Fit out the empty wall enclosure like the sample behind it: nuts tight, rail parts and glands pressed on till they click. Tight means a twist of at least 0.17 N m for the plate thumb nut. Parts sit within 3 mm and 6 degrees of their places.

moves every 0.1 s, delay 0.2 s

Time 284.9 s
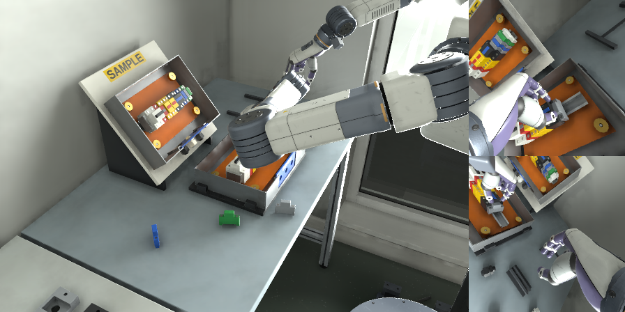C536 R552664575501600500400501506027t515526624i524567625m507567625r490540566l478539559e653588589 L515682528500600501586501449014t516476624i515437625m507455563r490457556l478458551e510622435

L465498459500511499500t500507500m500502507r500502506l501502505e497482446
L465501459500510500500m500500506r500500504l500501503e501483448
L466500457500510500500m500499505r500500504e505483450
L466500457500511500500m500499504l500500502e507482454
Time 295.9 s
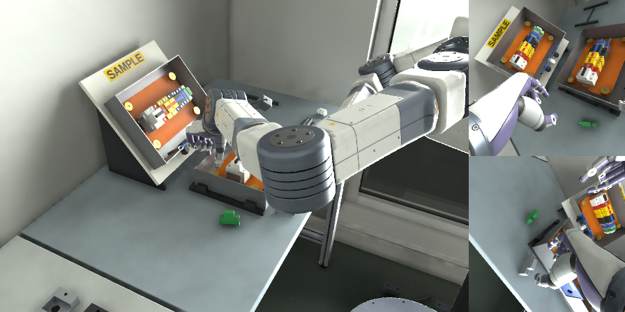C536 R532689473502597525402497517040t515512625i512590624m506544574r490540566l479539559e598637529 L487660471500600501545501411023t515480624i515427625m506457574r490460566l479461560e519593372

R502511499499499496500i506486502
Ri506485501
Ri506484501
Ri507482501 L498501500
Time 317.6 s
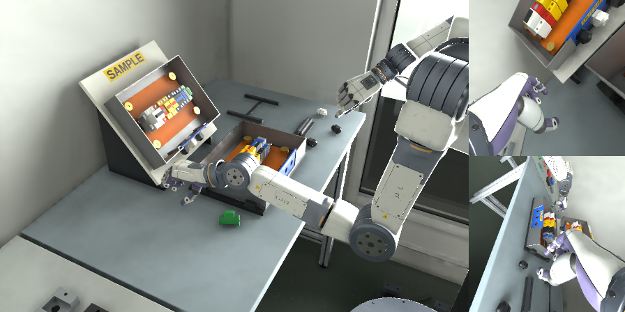C536 R582674546455585526430484431017t515524624i515569626m507543574r490541566l478539559e689608584 L463691475451587501576543452035t515488624i515418625m506456574r490460566l479461560e575673422

L530496491502488485500e499499488
L530497491502488486500e497499485
L530498491503488486500e495498483
L530499490504488486500e495497482
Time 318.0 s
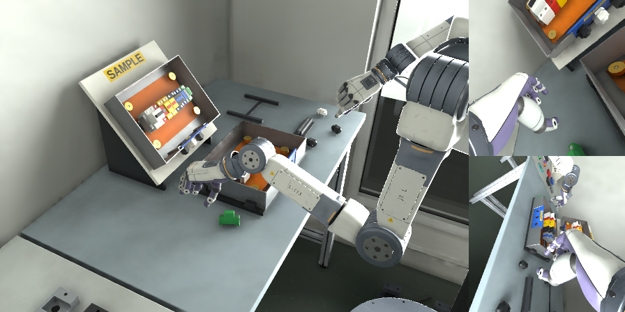C536 R582674546455585526430484431017t515524624i515569626m507543574r490541566l478539559e689608584 L476690470471596495591526467035t515488624i515418625m506456574r490460566l479461560e577674418

L529500490504488486500e495497482
L525504492505490488500e496497483
L518508494504492491500e498497485
L510506497502495494500e498498492
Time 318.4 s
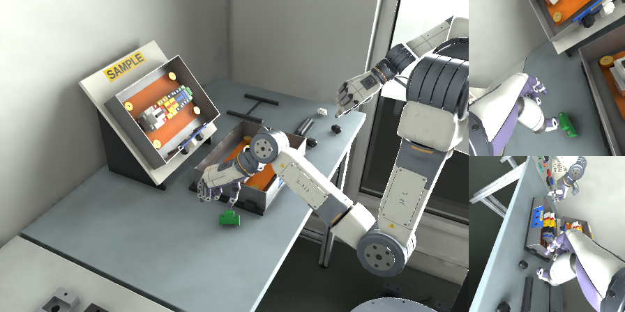C536 R582674546455585526430484431017t515524624i515569626m507543574r490541566l478539559e689608584 L490690465491600497599509485035t515488624i515418625m506456574r490460566l479461560e576673410

Le498499497
hold
hold
L501502503
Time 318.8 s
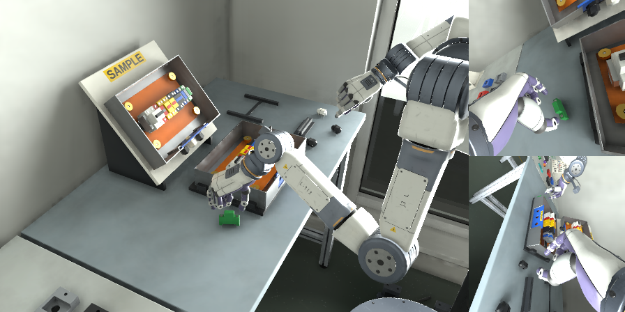C536 R582674546455585526430484431017t515524624i515569626m507543574r490541566l478539559e689608584 L496692463500600500600500493035t515488624i515418625m506456574r490460566l479461560e576672406

L502504504
hold
L501502501
hold
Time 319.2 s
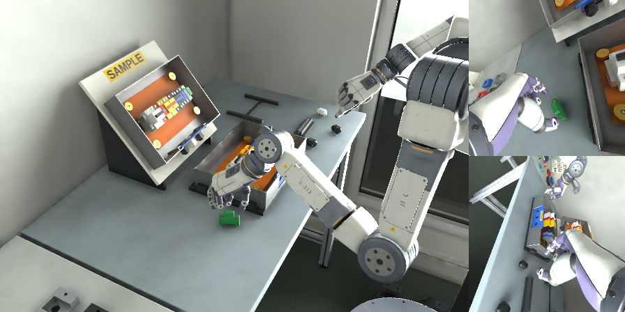C536 R582674546455585526430484431017t515524624i515569626m507543574r490541566l478539559e689608584 L496692464500600500600500493035t515488624i515418625m506456574r490460566l479461560e576672407

hold
L500507500t500493500i500506500
L500514500t500487500i500512500
L500514500i500512500
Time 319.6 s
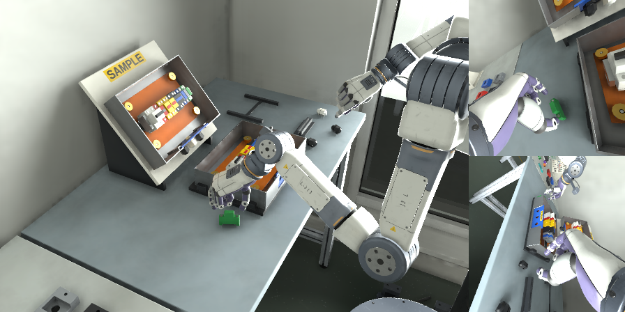C536 R582674546455585526430484431017t515524624i515569626m507543574r490541566l478539559e689608584 L496693464500600500600500493035t515487624i515418625m506456574r490460566l479461560e577672407

L500509500t500490500i500511500
Lt500492500i500511500
Lt500492500i500504500
L500502500t500504500i500506500
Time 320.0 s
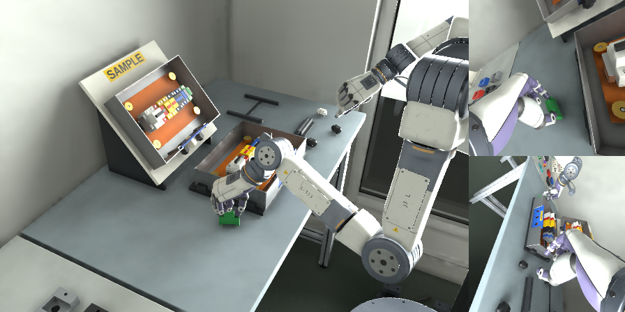C536 R582674546455585526430484431017t515524624i515569626m507543574r490541566l478539559e689608584 L496698464500600500600500493016t515475624i515431625m506457574r490460566l479461560e578672406

Lt500498499i500504499l500500499
Lt501493498i501510497m500500498r500499498l500500498
L500499499t502484496i502512496m500500497r500500497l500500497
L501482499500501499500i502512496m500500497
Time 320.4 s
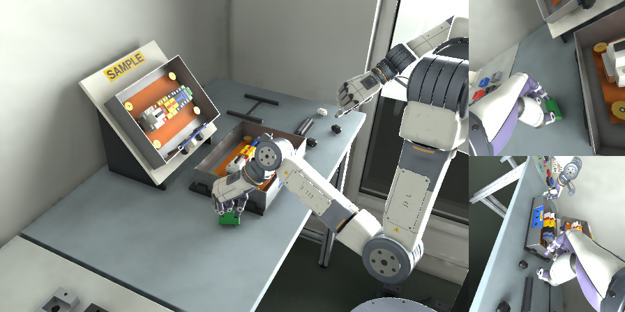C536 R582674546455585526430484431017t515524624i515569626m507543574r490541566l478539559e689608584 L496698464500600500600500493013t515475624i515436625m506456574r490460566l479461559e578672406

L500463501500503500500t501485496i502512496m500500497r500500497l501499497
L501450505500505500500i502513496m500500497r500500497
L503448510500506500500m500500497l501499498
L507453522500506500500m500500497r499500497l500500498
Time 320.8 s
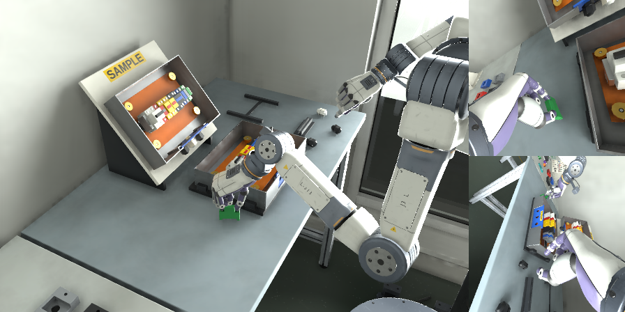C536 R582674546455585526430484431017t515524624i515569626m507543574r490541566l478539559e689608584 L496690464500600500600500491011t515473624i515437625m506456571r491460563l479461556e575672407

L512463535500506500500e473497529
L515477546500506499500m500500497r500499497l500500498
L516486551500506500500e480495530
L518493553500507500500m500500497r500499498l500499498e481493527
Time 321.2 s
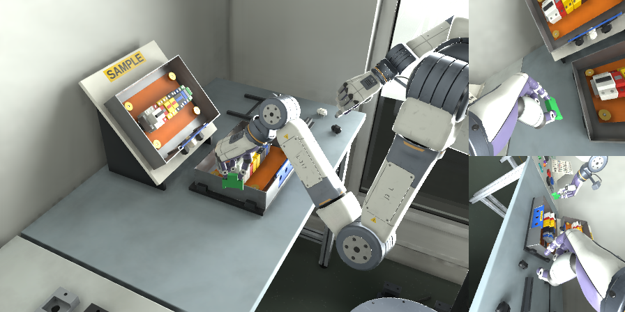C536 R582674546455585526430484431017t515524624i515569626m507543574r490541566l478539559e689608584 L500670475500600500598501482011t515473624i515437625m506456567r490460559l479460553e563671419

L518495553500507500500e479491524
L518496553501506499500e479490526
L518495553501506499500m500499499r499499499l500499499e477487527
L518496553500506500500e477485528
